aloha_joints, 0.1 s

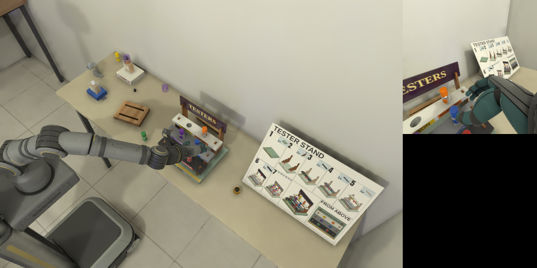R joints 62 47 12 68 53 34 -16, 528 -427 189, 62 42 -67, 51 -86 -7, 36, tips 12 15 105, 18 63 106, 3 63 105. Torso joints 583. Base. Camera 56 -833 1171, 44 35 -83, 62 -78 0
[1.086, 0.820, 0.207, 1.185, 0.920, 0.591, -0.282, 0.45, 0.012, 0.015, 0.105, 0.018, 0.063, 0.106, 0.003, 0.063, 0.105, 0.583, 0.000, 0.000, 0.000]

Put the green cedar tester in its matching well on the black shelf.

[1.357, 0.738, 0.358, 1.467, 1.102, 0.612, -0.618, 0.45, 0.012, 0.015, 0.105, 0.018, 0.064, 0.106, 0.003, 0.064, 0.105, 0.583, 0.000, 0.000, 0.000]
